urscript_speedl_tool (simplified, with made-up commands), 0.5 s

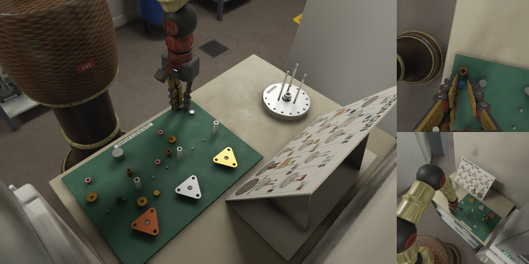R -37 632 616, -1 100 0, 85 1 -52, 18. Base. Camera 666, 2 78 63, 100 -2 0

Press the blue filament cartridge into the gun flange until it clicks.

speedl(in_tool([0.000, 0.000, 0.000, 0.00, 0.00, 0.00]), a=5)
rq_move(255)
set_base([0.000, 0.000, 0.000])
